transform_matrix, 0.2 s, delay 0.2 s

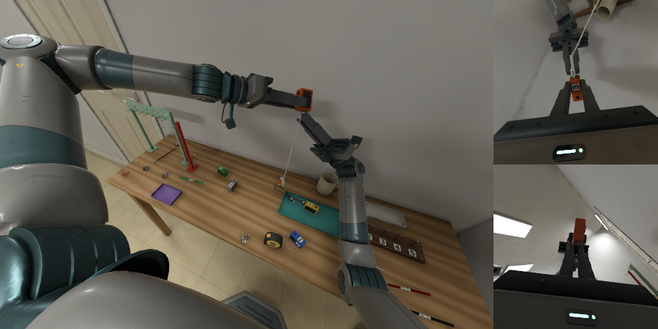R 604 68 462, -12 75 65, 55 60 -59, 10. L 615 97 498, 58 -77 -27, 54 61 -58, 25. Base. Head 25 45. Camera 129 36 715, 64 30 -71, 42 -91 0
right matrix: 0.828 0.548 -0.117 0.604 -0.288 0.595 0.750 0.068 0.480 -0.588 0.651 0.462; gripper: 0.010
left matrix: -0.611 0.542 0.577 0.615 -0.184 0.612 -0.770 0.097 -0.770 -0.576 -0.274 0.498; gripper: 0.025
base: 0.000 0.000 0.000
head: 0.435 0.787

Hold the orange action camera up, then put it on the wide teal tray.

right matrix: 0.829 0.549 -0.106 0.609 -0.299 0.595 0.746 0.070 0.473 -0.587 0.657 0.470; gripper: 0.000
left matrix: -0.620 0.543 0.567 0.612 -0.173 0.610 -0.773 0.095 -0.766 -0.577 -0.285 0.494; gripper: 0.000
